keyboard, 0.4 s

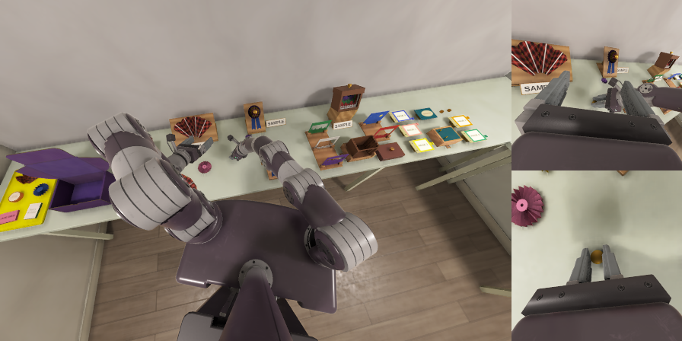R -137 887 525, -50 84 22, 39 -1 92, 24. L -249 640 458, 32 37 87, 94 -23 -24, 94. Camera 906, 0 90 43, 100 0 0

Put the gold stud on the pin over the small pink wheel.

R> d9 r52 s1 e2 x9
